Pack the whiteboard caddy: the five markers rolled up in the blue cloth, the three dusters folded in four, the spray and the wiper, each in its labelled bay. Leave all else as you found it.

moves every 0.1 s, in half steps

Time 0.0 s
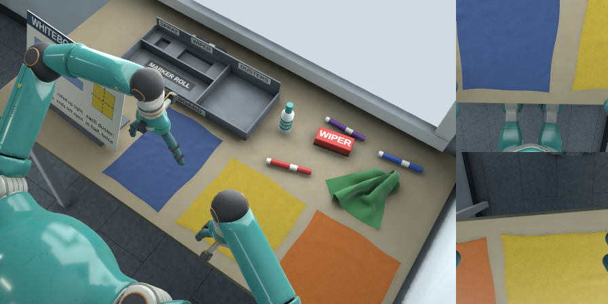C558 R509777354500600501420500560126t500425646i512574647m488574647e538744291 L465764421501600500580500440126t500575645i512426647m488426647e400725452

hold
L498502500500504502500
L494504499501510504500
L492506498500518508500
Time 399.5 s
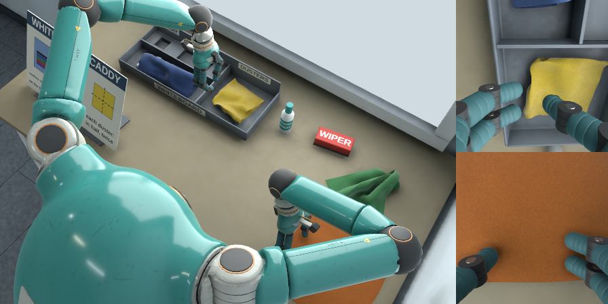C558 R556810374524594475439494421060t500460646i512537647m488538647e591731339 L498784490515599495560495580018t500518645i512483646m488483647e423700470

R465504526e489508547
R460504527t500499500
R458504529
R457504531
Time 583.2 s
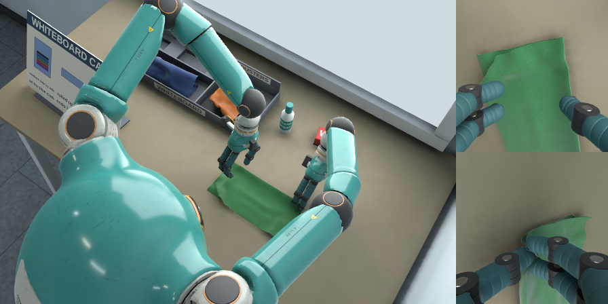C558 R561809402461577449454436438000t500493644i512503645m488503645e564742364 L518797425493599484579515559049t500534645i512467647m488467646e471698469

L492496465514518479500
L493498463514520477500
L493498463512520476500
L491500463512520478500
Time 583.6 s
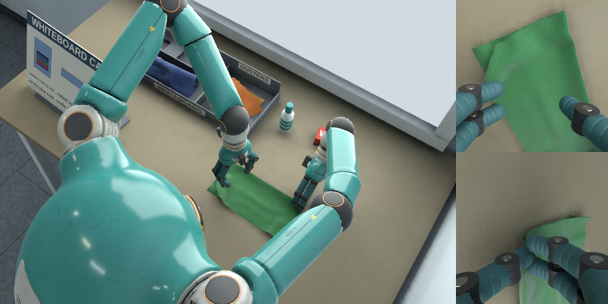C558 R561809402461577449454436439000t500493644i512503645m488503645e564742364 L516797417509599494588495547049t500534645i512467646m488467646e473692465

L490504456513520482500
L494508451512522486500
L494514449511522490500
L494518449511522490500e553512460
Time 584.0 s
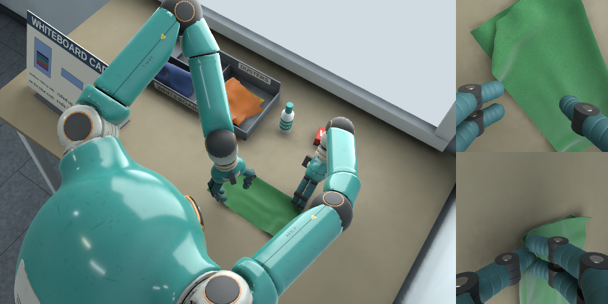C558 R561809402462577449454436439000t500493644i512503645m488503645e564742364 L515799406518598501593482531049t500534645i512467646m488467646e482692458

Re497494503 L494522459511522490500
L497522472510518492500
L499522487507510496500
L499524496502504499500
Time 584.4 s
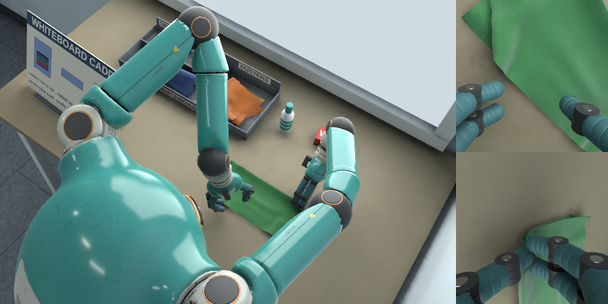C558 R561809402461577449454436439000t500493644i512503645m488503645e563741364 L515804401523597505595476519049t500534645i512467646m488467646e491696452

L500520502
L501520502
L501518502
L501512502
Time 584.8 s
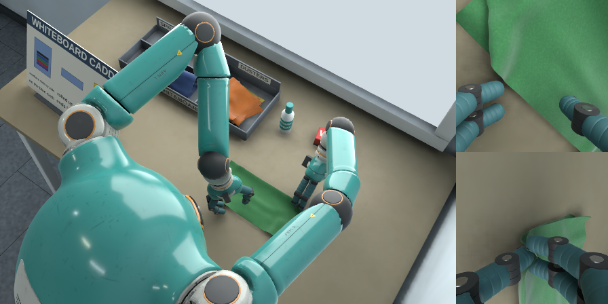C558 R561809402461577449454436438000t500493644i512503645m488503645e563741364 L515808402524597505595476519049t500534645i512467646m488467646e492700453

L500506502
L500502500
hold
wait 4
L500498500
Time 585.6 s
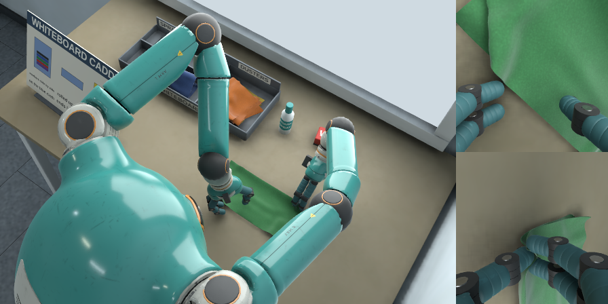C558 R561809402461577449454436439000t500493644i512503645m488503645e563741364 L515808402524597505595476519049t500534645i512467646m488467646e492701453

hold
hold
hold
L497500503
L495500505
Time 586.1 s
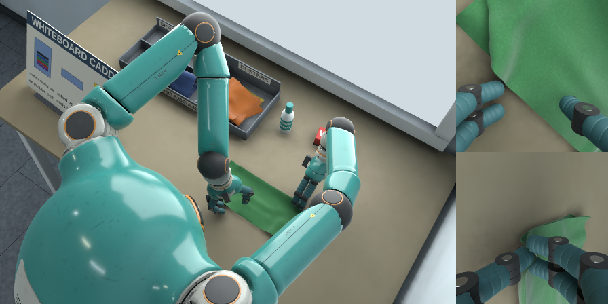C558 R561809402461577449454436439000t500493644i512503645m488503645e563741364 L515808402524597505595476519049t500534645i512467646m488467646e492701453

L492502508
L492502508
L496500507e495496505
L501500506e498494500
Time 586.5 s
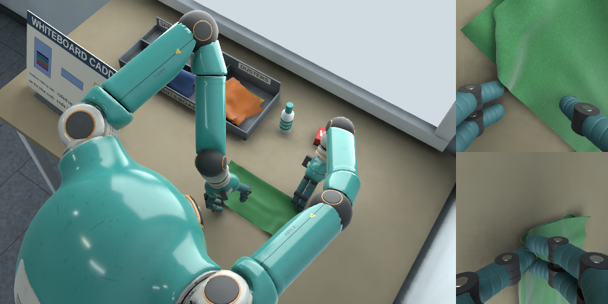C558 R561809402461577449454436438000t500493644i512503645m488503645e563741364 L513808404524597505595476519049t500534645i512467646m488467646e491701455

L504500507e498492500
L506500508
L508498508
L508502510
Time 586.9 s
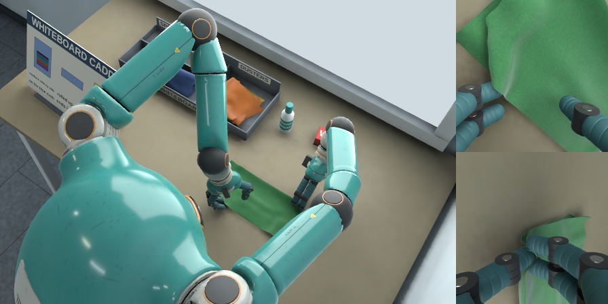C558 R561809402461577449454436438000t500493644i512503645m488503645e564741364 L515808406524597505595476519049t500534645i512467646m488467646e490700455

L509502513
L511500513
L509500513
L506500510
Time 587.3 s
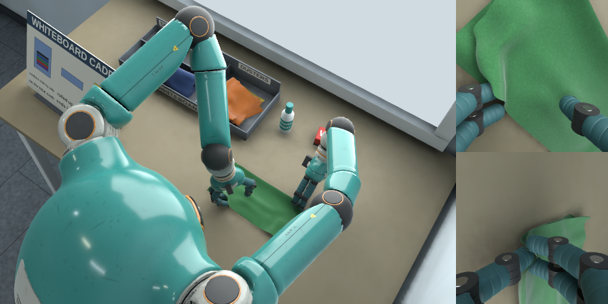C558 R561809402461577449454436438000t500493644i512503645m488503645e564741364 L517808408524597505595476519049t500534645i512467646m488467646e488699456

L503500505
hold
hold
L498500501
L495500503
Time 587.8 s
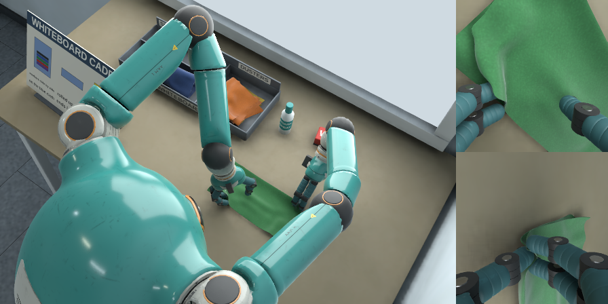C558 R561809402461577449454436439000t500493644i512503645m488503645e564741364 L517808409524597505595476519049t500534645i512467646m488467646e488699457

L493500504
L490500506
L488500507
L488500507
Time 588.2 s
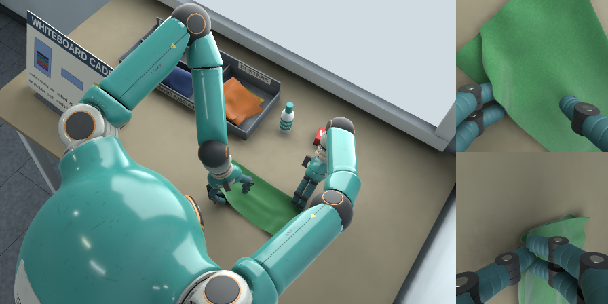C558 R561809402461577449454436438000t500493644i512503645m488503645e564741364 L514808410524597505595476519049t500534645i512467646m488467646e486699458

L490500508
L488500505e495496503
L488500505498502501500
L488500505
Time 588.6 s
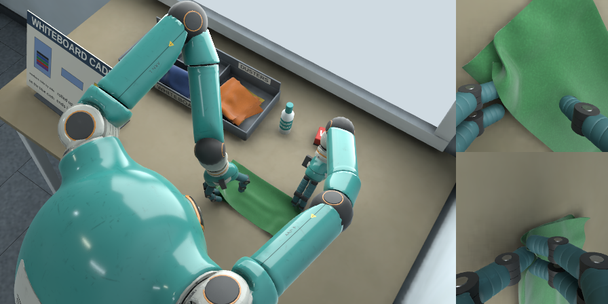C558 R561809402461577449454436438000t500493644i512503645m488503645e564741364 L512808412523597504595476518049t500534645i512467646m488467646e485699460

L488500505497504503500
L487502503497504505500
L487500503497504505500
L485500502499504506500
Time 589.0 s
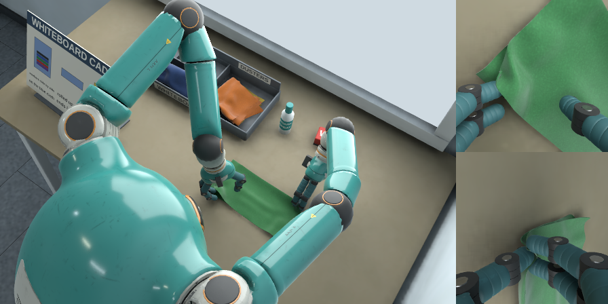C558 R561809402461577449454436438000t500493644i512503645m488503645e564741364 L509809412520598501597480516049t500534645i512467646m488467646e482698461

L485500502499504504500
L485502502497504503500
L485502502497504505500
L485500502
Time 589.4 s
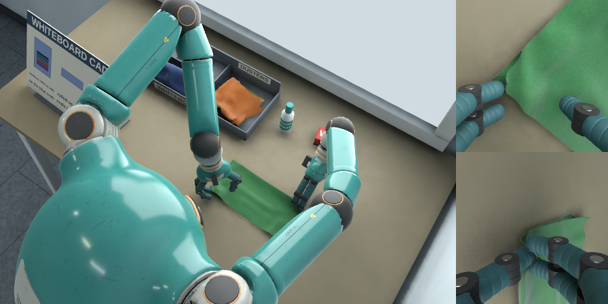C558 R561809402461577449454436439000t500493644i512503645m488503645e564741364 L505809413517599499598484513049t500534645i512467646m488467646e481697462

L483496502500502502500e494492501
L481494502
L483494502
L487496503
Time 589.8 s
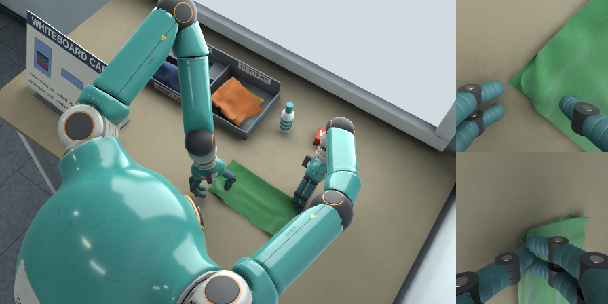C558 R561809402461577449454436438000t500493644i512503645m488503645e564741364 L502808413516599499598484513049t500534645i512467646m488467646e479696463

hold
hold
hold
R500498500t500520488i500485492m500485492 L500492500
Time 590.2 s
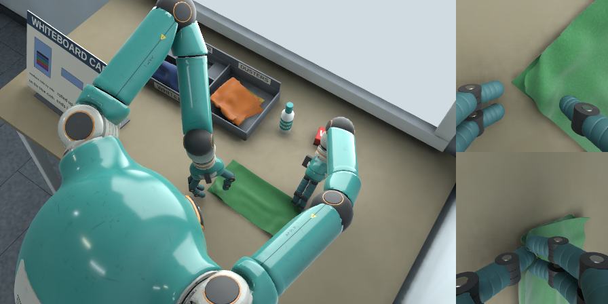C558 R561809402461577449454436439000t500493644i512503645m488503645e564741364 L501807413516599499598484513049t500534645i512467646m488467646e478696464

R501496502t500509495i500496497m500496497 L500484500
Rt500495500i500508500m500508500 L500480500
Rt500490501i500512501m500512501 L500482500
Rt500489502i500513502m500513502 L500482500e493478494
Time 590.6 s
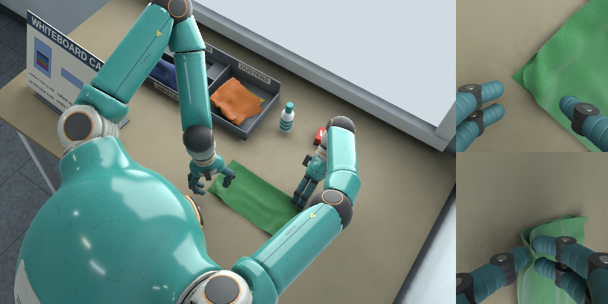C558 R561808402461577449454436439008t500487645i512511646m488511646e563741365 L501803413516599499598484513049t500534645i512467646m488467646e476692463

Ri500508501m500508501 L500484500e496478491
Rt500498501i500503501 L500490500
Rm500500499
R500500500m500499500
Ri500499500
Lt500496500i500504500m500504500
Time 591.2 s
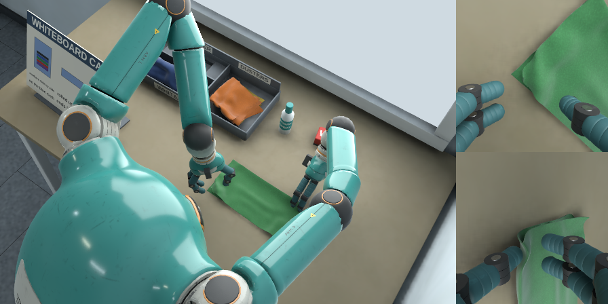C558 R561809402461577449454436439016t500483646i512517647m488516646e563741365 L501801413516599499598484513049t500534645i512467646m488467646e475689462

R505500505 L502498499500502502500i500505500m500505500
R508500510 L504494499500504502500t500496500i500505500
R511498515 L508490502501508502500t500496500i500505500m500505500e500488492
R511496515500500498500 L510488502501512504500t500494499i500505499m500505499e498486493
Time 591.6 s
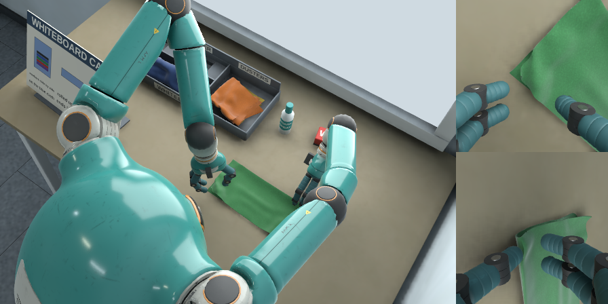C558 R563808404461577449454436439016t500483646i512516647m488516647e560742368 L502800413515599499598485509040t500529645i512472647m488472646e475687461

R508488510506502491500 L512488501501512506500t500498500i500502500m500502500e500490492
R506480501512504484500 L513488499501512506500t500493499i500506499m500505499e499492496
R507466496517508482500 L513486497501512504500t500501501i500499501m500499501
R504460493520512478500 L515486499501512504500i500499501m500499501
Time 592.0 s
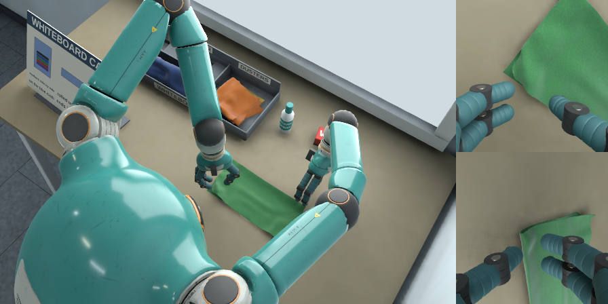C558 R565804405468584456446446436016t500483646i512516647m488516647e567735361 L505797413510599498599490500030t500524645i512477646m488476646e475685460

R502464492514520479500 L514488501503510505500t500503501
R502472490506526483500 L514488501503510505500i500499500
R501486494502518492500 L508492500
L504498499500502502500
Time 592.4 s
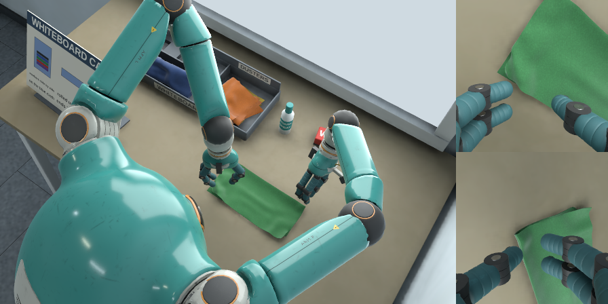C558 R565798404473590466431458441016t500483646i512516647m488516647e575728352 L507795413507600499600493493035t500526646i512475647m488475647e476682457

L500500500
hold
R500498498500502500500t500496500i500503500m500504500 L500498500
R500490492501512494500t500489500i500511500m500511500 L508494500501504502500
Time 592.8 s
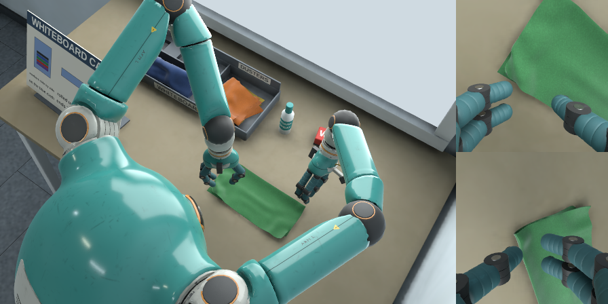C558 R565798404473590467430458442017t500482646i512516647m488516647e575728352 L507795413506600498600493493035t500526646i512475647m488475647e476682457

R500484484501524486500 L516490502501510504500e505490489
R499480477502530484500e522466460 L518488500501512504500
R498482475504532484500 L518488500503512505500
R496482474504532484500 L520490501503512505500
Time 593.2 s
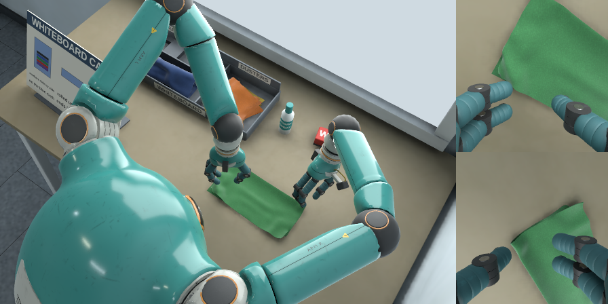C558 R565794399477594474415467458037t500472646i512526647m488526647e580722343 L511792414503600500599497485035t500526646i512475647m488475647e477681455

R496484474501532486500 L523492499501512504500
R496488474501530486500 L523496499501512504500
R494490474502530484500 L523496499500514502500
R492492475502532484500 L523496499500514500500
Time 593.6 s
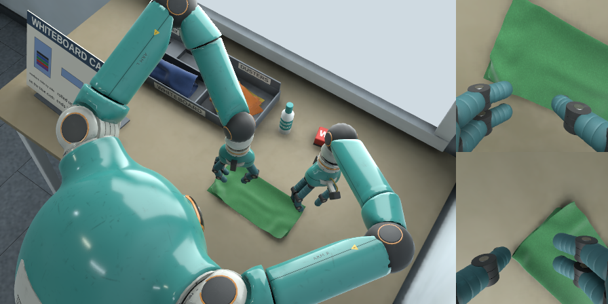C558 R564791394483596480405479479038t500472646i512527647m488527647e583717335 L516791413500600500597500475035t500526646i512475647m488475647e479682455

R491494477501532486500 L523498499500514500500
R493498478503532488500e504478474 L525498498500514500500
R493500480502532490500e504482476 L527498498500514500500
R492498482502534490500e504488476 L527498498500514498500
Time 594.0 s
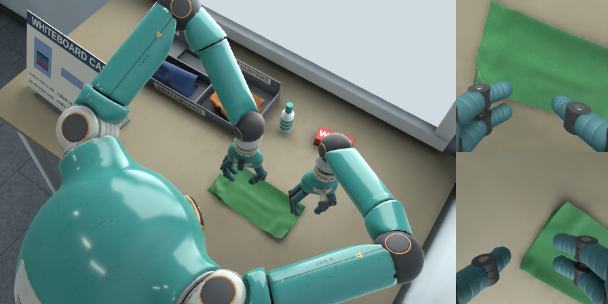C558 R562790389488598485401488503038t500472646i512527647m488527647e584713329 L521790413500600500594500465035t500526646i512475647m488475647e482684454

R492500482502534492500e503492478 L527498498500514498500
R492500484502534492500e504492476 L527498498500514500500
R492500482502534492500e503492478 L527502500500514500500
R490500483504534493500e501488480 L527500500500516500500
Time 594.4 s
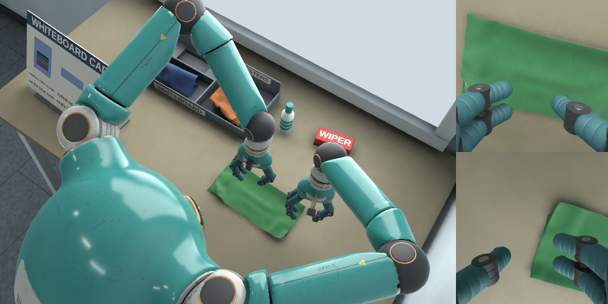C558 R560790385491599490404494529038t500472646i512527647m488527647e585711324 L527790413500600500589500455035t500526646i512475647m488475647e484687453

R490500483502534492500 L525498500500516500500
R490500483502534492500 L527498498500516500500
R490502483502532492500 L525504500500516500500
R493498488503526495500 L520500501500514498500
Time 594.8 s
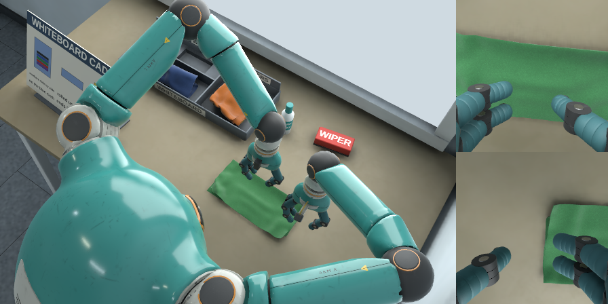C558 R558790381495600493415499552038t500472646i512527647m488527647e585709320 L533790413500600500583500444035t500526646i512475647m488475647e487689452

R494500490503518497500 L514500501500510500500
R495500495500510498500
hold
L500500500
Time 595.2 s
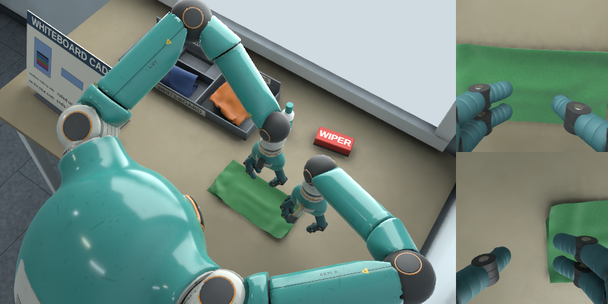C558 R557790380496600495420500560038t500472646i512527647m488527647e585709319 L535790413500600500580500440035t500526646i512475647m488475647e487690452

hold
L500502500
L502512500
L503526503
L503540505
